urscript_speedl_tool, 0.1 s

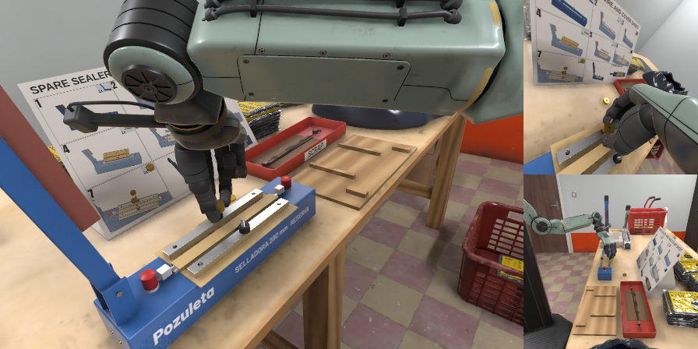R -91 255 393, 0 100 0, 8 0 100, 17, tips 18 37 148, 31 72 150, 8 73 149, -13 52 68. Base. Camera 352, -4 48 88, 100 9 0

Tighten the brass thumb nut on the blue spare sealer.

speedl(in_tool([-0.007, -0.002, 0.001, -0.01, 0.00, -1.32]), a=5)
rq_move(215)
set_thumb([0.000, 0.000, 0.000])
set_index([0.000, 0.000, 0.000])
set_middle([0.000, 0.000, 0.000])
set_ring([0.000, 0.000, 0.000])
set_base([0.000, 0.000, 0.00])
